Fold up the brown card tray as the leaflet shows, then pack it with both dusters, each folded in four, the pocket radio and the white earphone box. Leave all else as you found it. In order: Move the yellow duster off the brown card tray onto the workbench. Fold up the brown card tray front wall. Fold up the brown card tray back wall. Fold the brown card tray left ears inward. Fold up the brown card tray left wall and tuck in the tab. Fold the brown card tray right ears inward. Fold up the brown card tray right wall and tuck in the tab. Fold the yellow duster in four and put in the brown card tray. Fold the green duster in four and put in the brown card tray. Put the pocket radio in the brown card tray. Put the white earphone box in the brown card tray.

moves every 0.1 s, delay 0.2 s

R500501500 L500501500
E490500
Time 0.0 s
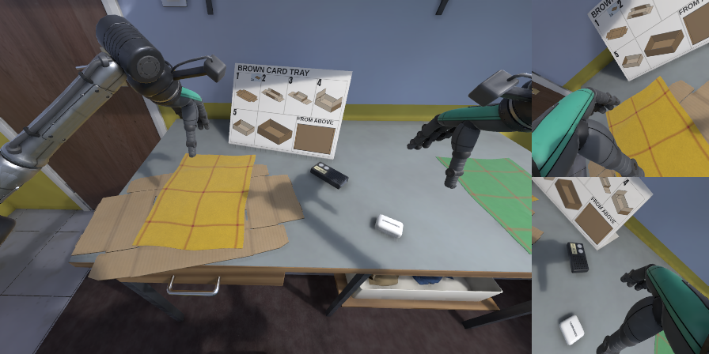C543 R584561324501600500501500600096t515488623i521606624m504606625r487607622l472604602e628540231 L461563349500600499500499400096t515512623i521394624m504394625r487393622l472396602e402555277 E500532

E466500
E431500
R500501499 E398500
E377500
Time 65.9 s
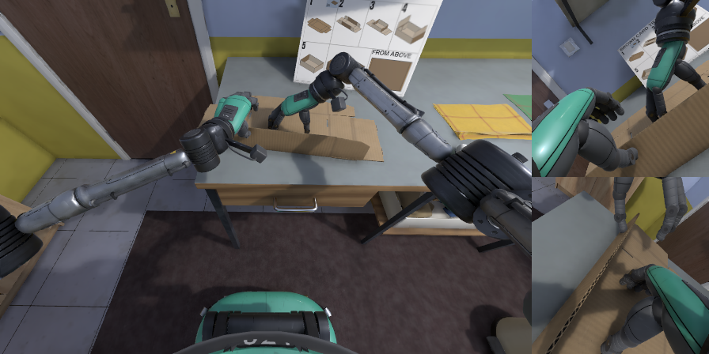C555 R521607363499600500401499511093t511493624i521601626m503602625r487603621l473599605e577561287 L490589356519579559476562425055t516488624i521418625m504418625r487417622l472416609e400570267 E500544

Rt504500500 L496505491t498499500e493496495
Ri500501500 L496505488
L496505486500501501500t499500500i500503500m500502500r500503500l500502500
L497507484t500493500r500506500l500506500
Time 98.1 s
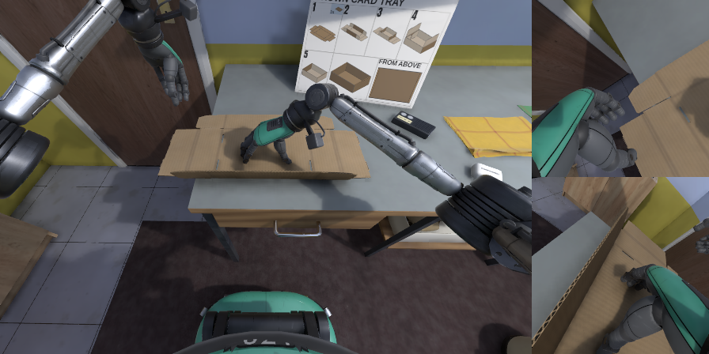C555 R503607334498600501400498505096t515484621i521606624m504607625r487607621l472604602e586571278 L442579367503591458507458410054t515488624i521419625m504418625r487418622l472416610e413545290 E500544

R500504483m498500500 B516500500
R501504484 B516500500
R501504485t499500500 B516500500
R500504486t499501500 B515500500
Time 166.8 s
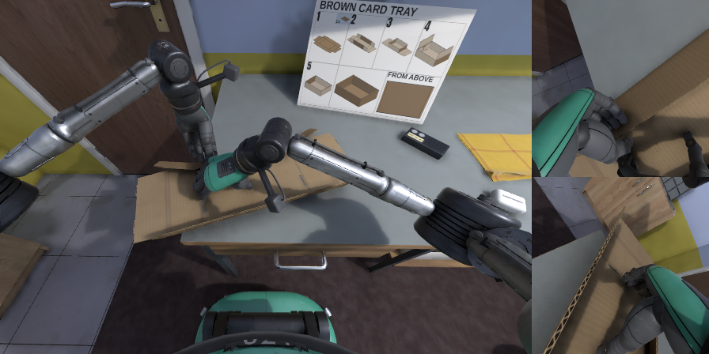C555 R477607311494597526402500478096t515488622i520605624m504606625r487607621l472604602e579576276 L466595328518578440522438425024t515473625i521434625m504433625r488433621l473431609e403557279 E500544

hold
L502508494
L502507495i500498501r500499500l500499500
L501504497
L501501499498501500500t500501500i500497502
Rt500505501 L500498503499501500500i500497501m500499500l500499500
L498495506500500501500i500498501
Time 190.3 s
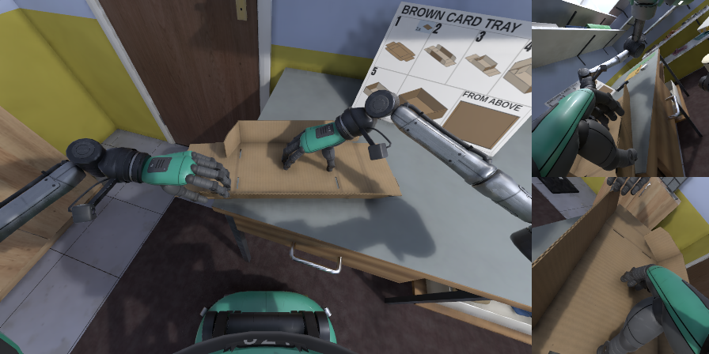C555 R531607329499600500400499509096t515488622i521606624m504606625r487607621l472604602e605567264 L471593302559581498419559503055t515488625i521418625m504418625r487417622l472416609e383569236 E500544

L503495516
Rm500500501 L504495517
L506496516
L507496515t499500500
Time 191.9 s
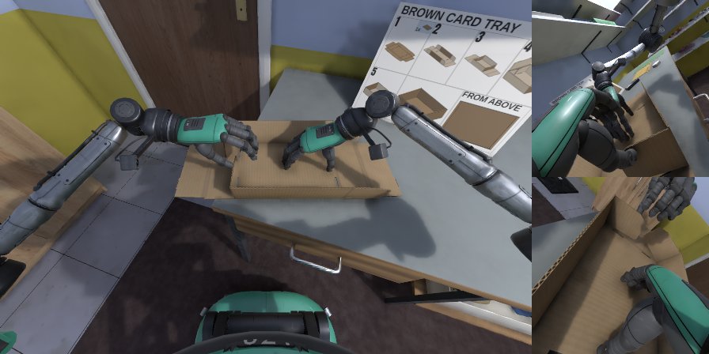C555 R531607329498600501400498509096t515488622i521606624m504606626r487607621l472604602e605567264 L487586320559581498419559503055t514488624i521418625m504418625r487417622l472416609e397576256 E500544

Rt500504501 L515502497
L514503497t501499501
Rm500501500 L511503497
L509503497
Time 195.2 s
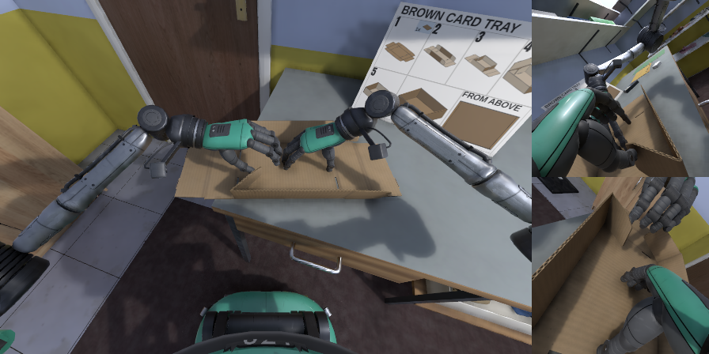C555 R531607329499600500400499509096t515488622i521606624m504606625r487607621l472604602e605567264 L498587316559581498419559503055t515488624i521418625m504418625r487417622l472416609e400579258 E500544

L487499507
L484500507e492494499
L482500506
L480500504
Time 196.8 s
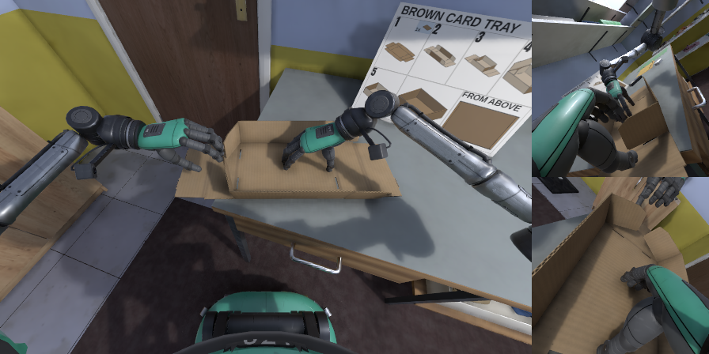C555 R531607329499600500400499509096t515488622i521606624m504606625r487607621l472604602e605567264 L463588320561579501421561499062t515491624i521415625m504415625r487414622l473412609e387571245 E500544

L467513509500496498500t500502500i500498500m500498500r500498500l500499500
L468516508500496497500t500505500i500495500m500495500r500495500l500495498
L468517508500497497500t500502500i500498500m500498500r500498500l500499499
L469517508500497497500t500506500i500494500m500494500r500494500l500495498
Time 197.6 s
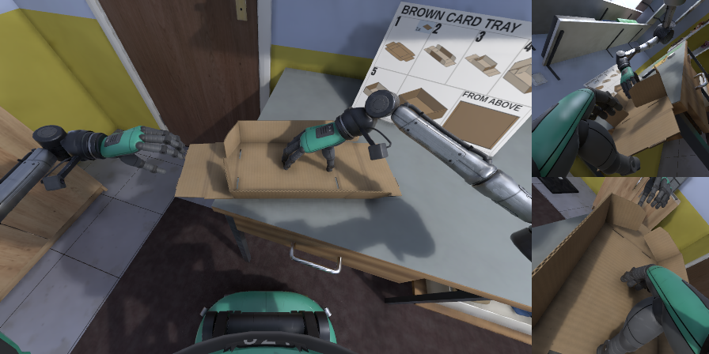C555 R531607329499600501400499509096t515488622i521606624m504606625r487607621l472604602e605567264 L437599326567574509426567491078t514499624i521407625m504407625r487406622l472405607e387572242 E500544

L482521499500496497500t500502500i500498500m500498500r500498500l500497499e500501497
L483521499500496498500t500506500i500495500m500494500r500494500l500494497
L485521499501497498500t500502500i500498500m500498500r500498500l500498499
Rm500501500 L488523499501497498500t500505499i500495499m500494500r500494500l500496498
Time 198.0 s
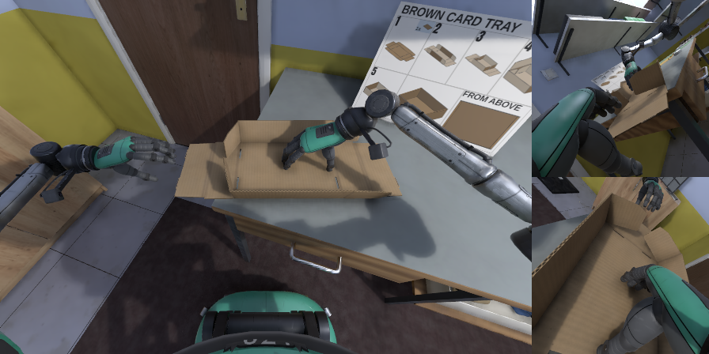C555 R531607329499600500400499509096t515488622i521606624m504606625r487607621l472604602e605567264 L429607326569571513430571487089t515505624i521401626m504401625r487401622l472401605e388574240 E500544

L493525500500497497500t500502500i500498500m500498500r500498500
L497526500500498498500t500504499i500496499m500496500r500496500l500497498
L500527500500498498500t500501500i500499500m500499500r500499500l500499500
L501525500500498499500t500503499i500498499m500497500r500497500l500498499
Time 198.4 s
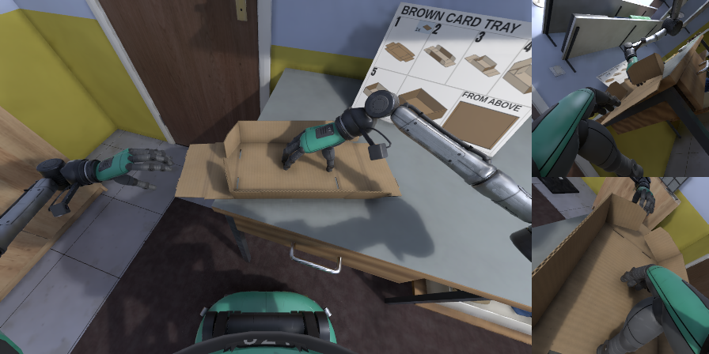C555 R531607329499600500400499509096t515488622i521606624m504606625r487607621l472604602e605567264 L426616325571568516434573485096t515510624i521396625m504397626r487396622l472398603e391578241 E500544

L503522500500499499500
L503517501
L504514501
Rm500501501 L503509500
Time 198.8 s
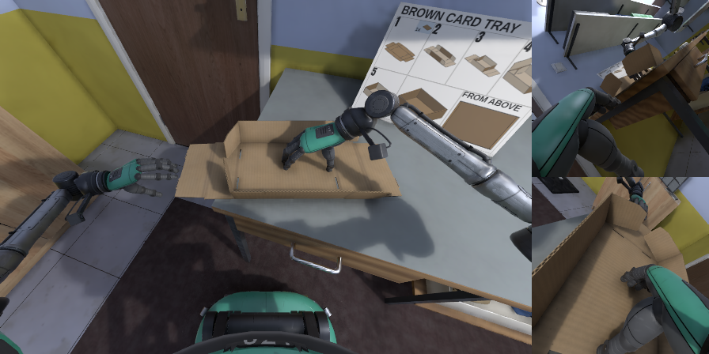C555 R531607329499600500400499509096t515488622i521606624m504606625r487607621l472604602e605567264 L426624325572567518435575484096t515512623i521398625m503394626r487393622l472396602e395581243 E500544

L502504500500499500500
L500502501
hold
hold
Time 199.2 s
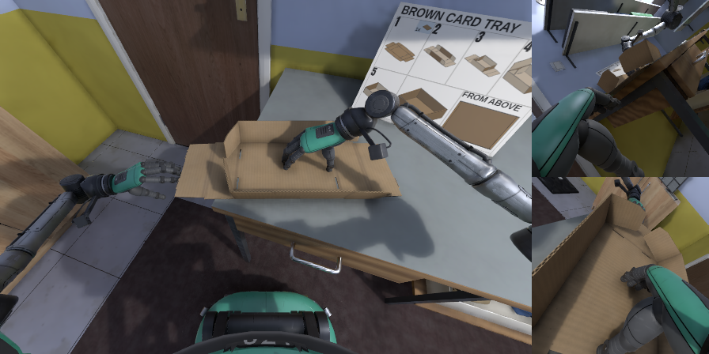C555 R531607329498600501400498509096t515488622i521606624m504606626r487607621l472604602e605567264 L427626325572567518435574484096t515513623i521398626m503394626r487393622l472396602e395582243 E500544

hold
Rm500501500
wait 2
Rt500504501
hold
Rm500501499
hold
L502502500
L506502501
L510502501500501499500
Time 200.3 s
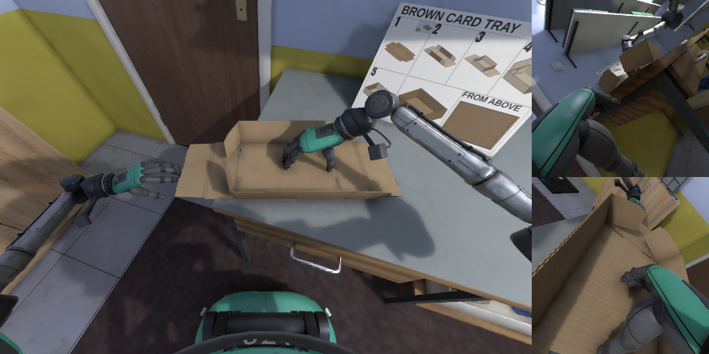C555 R531607329499600500400499509096t515488622i521606624m504606625r487607621l472604602e605567264 L428626325572567518435574484096t515513623i521398626m503394626r487393622l472396602e395582243 E500544

L512503501
Rm500501501 L513503501500501498500
L513503501501501498500e501502500
L513502501501501498500t500499501i500497499m501501500r500501500
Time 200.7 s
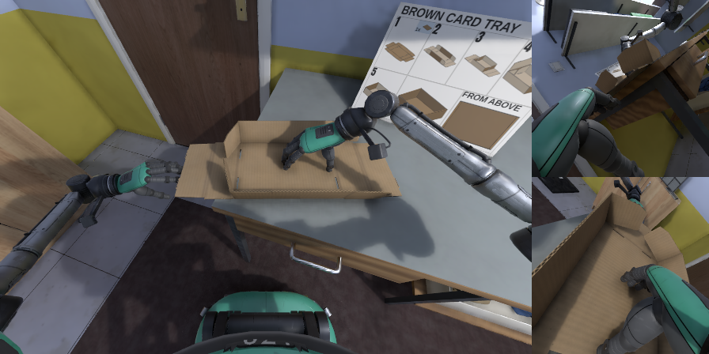C555 R531607329499600500400499509096t515488623i521606624m504607625r487607621l472604602e605567264 L432627325573566517436575484096t515513623i521398626m503394626r487393622l472396602e397583243 E500544

L510498501i500496499m501500500
L507493501500501498500
L504489501500502498500r500499500
L504488502500502498500i499500500r501500500
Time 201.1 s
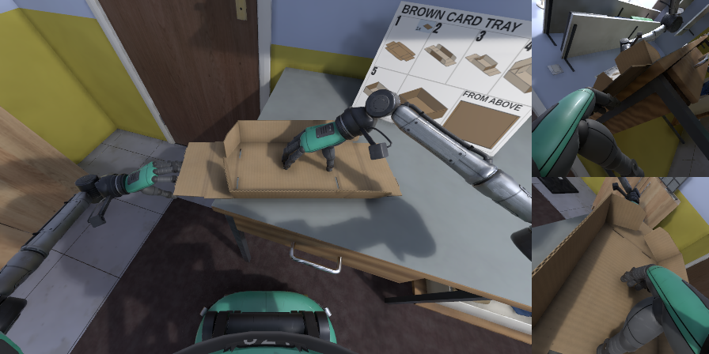C556 R531607329498600500400498509096t515488623i521606624m504607625r487607621l472604602e605567264 L436625325575564517438577486096t515512623i521396625m504395626r487394622l472396602e397584242 E500544

L503487502500502499500i500501500m500500499
L503487502501502499500t500499501i500502501m500501500r500502500l500501501
L504486502500502499500t500496501i500503501
L506486502500502499500t500490503i500507502m500502501r500503500l500502501
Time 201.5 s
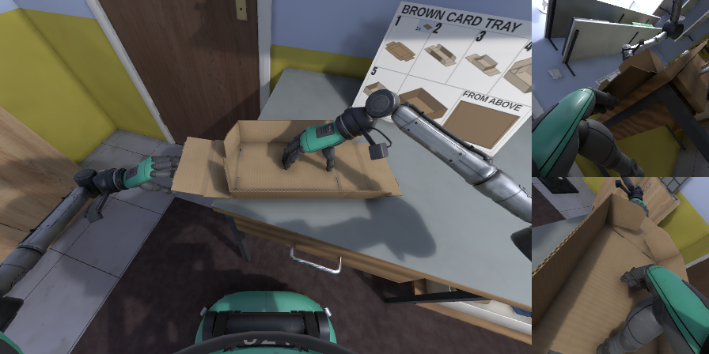C555 R531607329498600500400498509096t515489623i521606624m504607625r487607621l472604602e605567264 L438619325577562515439578488096t515511623i521396625m504396625r488394622l472396603e396583242 E500544

Rm501500500 L506486502500502500500t500484503i500510502m500504500
Rm501500500 L506487501500502500500t500499500i500501500m499501499l500499500
Rm501500500 L506487501500502500500t500503499m500498499r500502500l500501501
Rm500500501 L507487502500502500500t501500500i500499500m500499500r500504500l500503502
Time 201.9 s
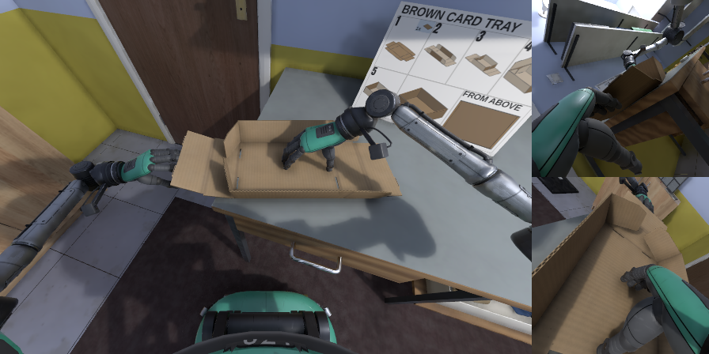C555 R531607329499600500400498509096t515488623i521606624m504607625r487607621l472604602e605567264 L440613326578562513439579490083t515500626i521404627m504400626r488397622l472398603e395582242 E500544

L508487502500503500500t500487502i500507501m500502500e496494503
L508488502500503500500t500478502i500512502m500505500r500504500l500504502
L509488502500503500500t501471499i500515501m500507500l500502501
Rm500500499 L509488502500503500500t501473497i499514500m500507500r500504500l500502501
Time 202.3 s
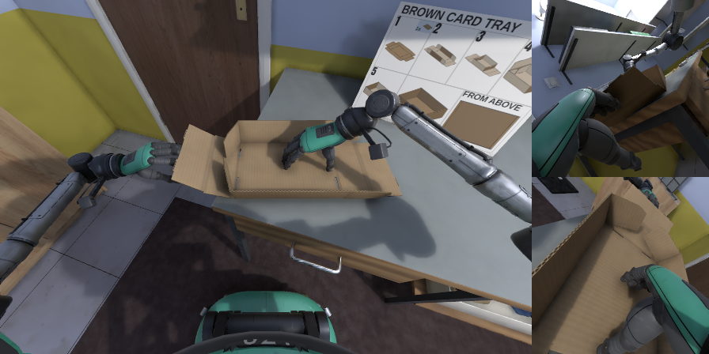C555 R531607329498600501400498509096t515489623i521606624m504607626r487607621l472604602e605567264 L443607326578562510439579492073t515492627i521408627m504402626r488401622l472402605e394580243 E500544

L510488502500503500500t501480496i499511499m500506500
L510489502t501489495i500508498m500508499
L511489502500503500500t500502499i500501499m500504499l500501500
L511489502500503500500t499510501i501502499m500509500r500512500l500510503
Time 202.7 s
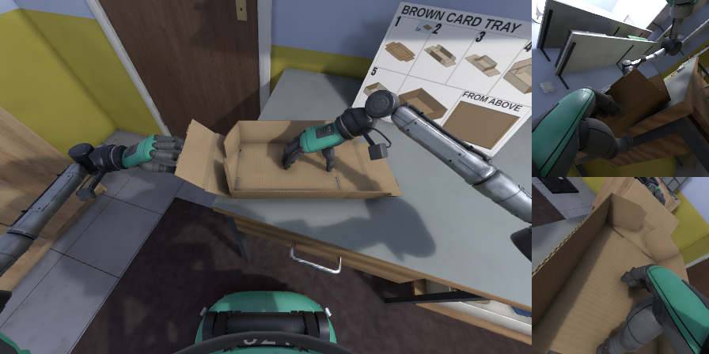C555 R531607329499600500400499509096t515488623i521606624m504607625r487607621l472604602e605567264 L447602327579561507439579495032t516465623i520423627m504412625r488405622l472403606e394580245 E500544

Rm500499501 L512490502500503500500t498522502i501495499m500505500r500510500l500510503
L512491501500503500500t499515501i501500499m500508500r500515500l499511502
L513491501500503500500t499515500i500494499m500498500r500503500l500504500
L513492502500503500500t500505500i500499500m500499501r500503500l500504500
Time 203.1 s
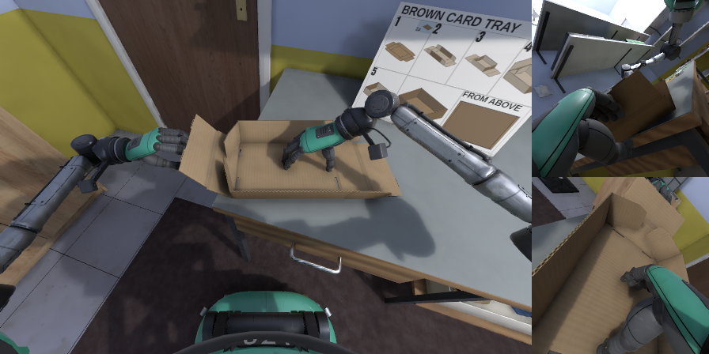C555 R531607329499600500400499509096t515488623i521606624m504607625r487607621l472604602e605567264 L452597327579561504439579497045t515481624i521422625m504421625r488417622l472414609e395580247 E500544

L514492502499503500500t500508500i500493500m500491501r500495500l501496500
L514493502500503501500t500502500i500498500m500495500r500499500l500499500
L514494501t500503500i500498500m499493500r500498500l500498500
L513495501t500499500i500501500m500499500r500502500l500502500
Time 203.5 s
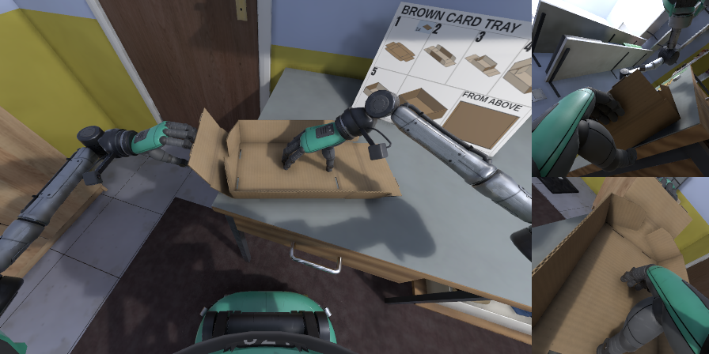C555 R531607329499600500400499509096t515488623i521606624m504607625r487607621l472604602e605567264 L457593327579562500438579500057t515489624i521417625m504418626r488417622l472414609e396580250 E500544

L514495501t500498500i500502500e499499502
L514495501t500497500i500503500m500502500l500502500e500499502
Rm500499501 L514497500t500497500i500502500m500501500r500502500l500503500e501500501
L514498500t501490499i500505500m500502499r500503499l500503500e502501501
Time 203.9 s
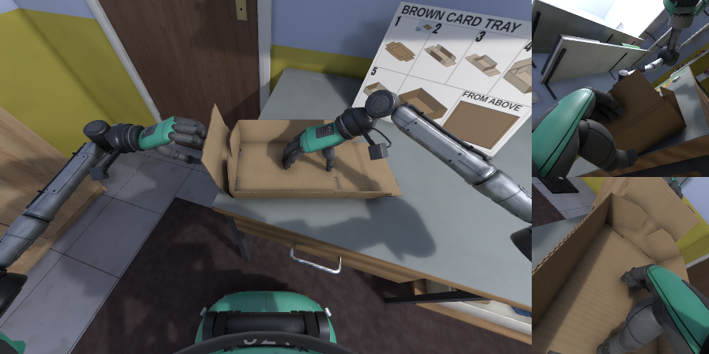C555 R531607329499600500400499509096t515488623i521606624m504607625r487607621l472604602e605567264 L463590328579562500438579500054t515488624i521419625m504419625r488418622l472416609e396579250 E500544

L513499500t501482497i500509499m500504499
L513499501t501480497i499511499m500506499r500503500l500503500
L512500501t501485497i499509499m500506500l500502500
L512501501t499511502i500496501m500500501
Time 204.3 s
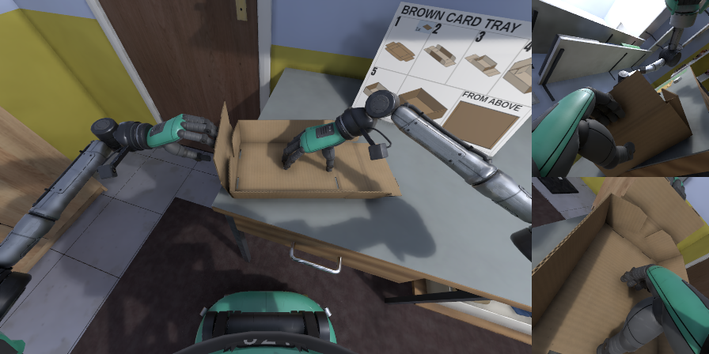C555 R531607329498600501400498509096t515488623i521606624m504607626r487607621l472604602e605567264 L468589328579562500438579500032t516472622i521427624m504423624r488421621l472419609e397580251 E500544

L508501501
L504501501m500496502
hold
Li500497500m500497501
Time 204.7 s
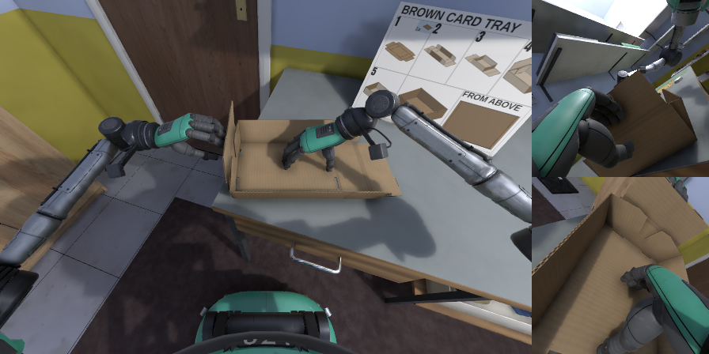C555 R531607329498600500400498509096t515488623i521606624m504606626r487607621l472604602e605567264 L471589328579562500438579500041t515481624i521425625m504424625r488423622l472421609e399581251 E500544

hold
Li500499500
Rm500499500 Lm500498500
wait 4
Lm500499500
hold
hold
Li500499501
hold
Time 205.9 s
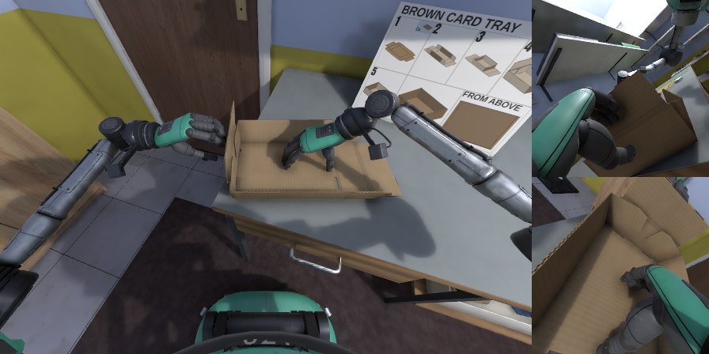C555 R531607329499600500400499509096t515488623i521606624m504607625r487607621l472604602e605567264 L472589328579562500438579500045t515483624i521424626m504422626r488423622l472421609e399581251 E500544

hold
L501502501m500501500
Li500499500
hold
Rm500498500
Li500499499
L501502501
Rt500504500m500498501 L503502501
L506502501
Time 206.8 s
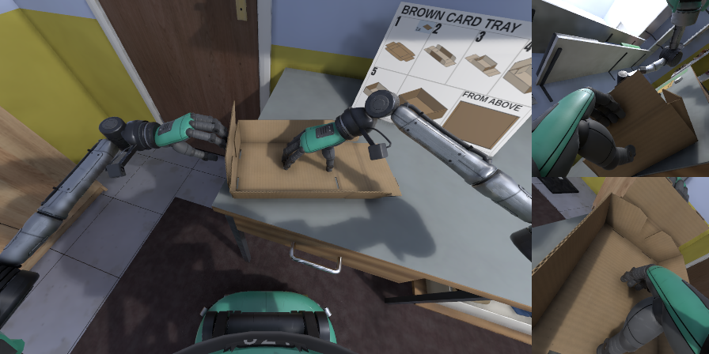C555 R531607329499600500400499509096t515488623i521606624m504607625r487607621l472604602e605567264 L472589328579562500438579500045t515483624i521423625m504423626r488423622l472421609e399581252 E500544

L509502500
Rt500505501 L510502500500500501500
L510502500
Rm500498501 L511503501500500502500i500499501
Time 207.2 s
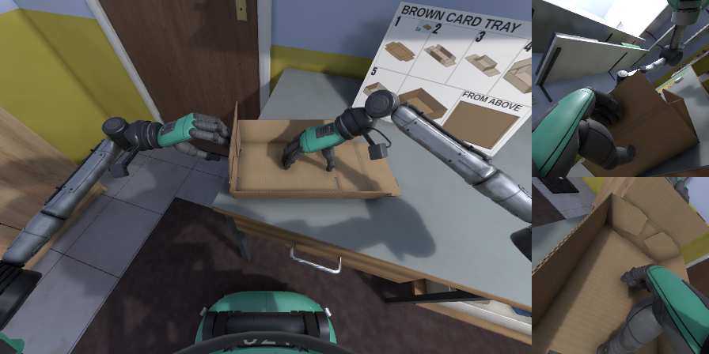C555 R531607329499600500400499509096t515488622i521606624m504607625r487607621l472604602e605567264 L474589328579562500438579500044t515483624i521424625m504423625r488423622l472421609e400582252 E500544

L512503501
L512503501500500503500
L512504500500500503500t500501500i500497501m500499500
L512505500500500504500i500496501
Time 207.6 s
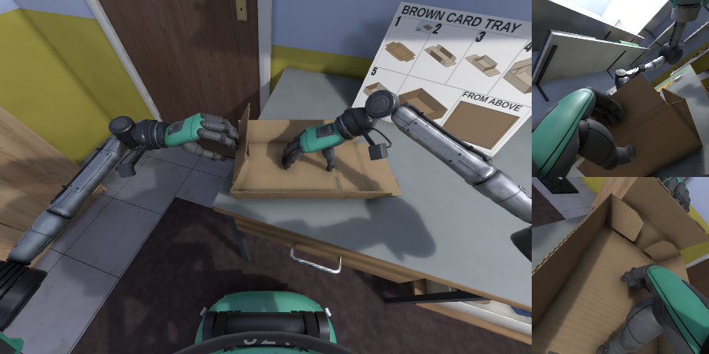C555 R531607329498600501400498509096t515487622i521606624m504606625r487607621l472604602e605567264 L478589328577563500437577500043t515483624i521425625m504424625r488423622l472421609e401582253 E500544

L512505501500500505500i501495501m500498500
L510504501500500507500i501495500m500499500
L509504500500500510500i501493500r500499500l500499500e494490506
L508504500500500511500i500492500e492488507
